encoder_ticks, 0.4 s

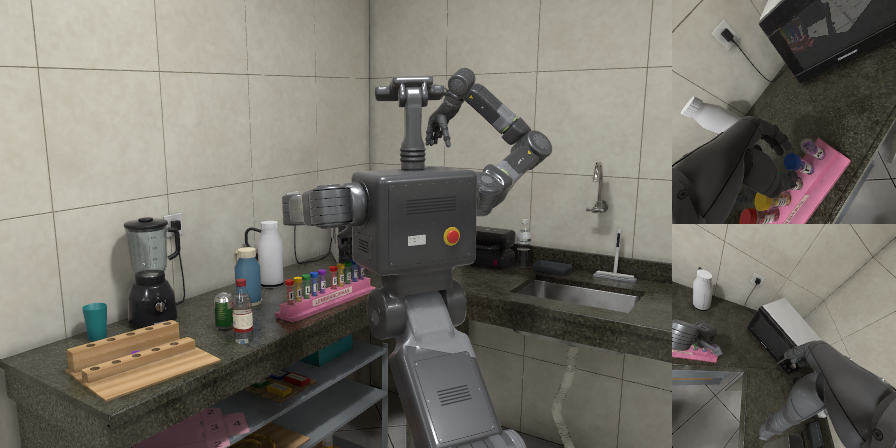R joints 126 63 -72 102 -88 106 -142, 392 -330 539, 0 0 -100, 100 0 0, 96, tips 15 -12 123, 21 106 124, 4 106 125, -13 107 122, -28 104 102. L joints 81 -2 -92 69 44 -77 83, 558 -94 136, 0 0 -100, -100 -9 0, 31, tips 15 -24 124, 24 -70 126, 6 -70 125, -10 -40 66, -22 -39 60. Torso joints 329. Base. Camera -1383 804 681, 90 -39 -19, -40 -92 -1
3480,2768,1231,3205,1052,3257,437,96,15,-12,123,21,106,124,4,106,125,-13,107,122,-28,104,102,2964,2026,996,2831,2548,1166,2991,31,15,-24,124,24,-70,126,6,-70,125,-10,-40,66,-22,-39,60,329,0,0,2048

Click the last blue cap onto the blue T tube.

3479,2768,1231,3205,1052,3257,438,96,15,-12,123,21,106,124,4,106,125,-13,107,122,-28,104,102,2954,2023,991,2822,2538,1177,2993,31,15,-24,124,24,-70,126,6,-70,125,-10,-40,66,-21,-39,60,329,0,0,2048
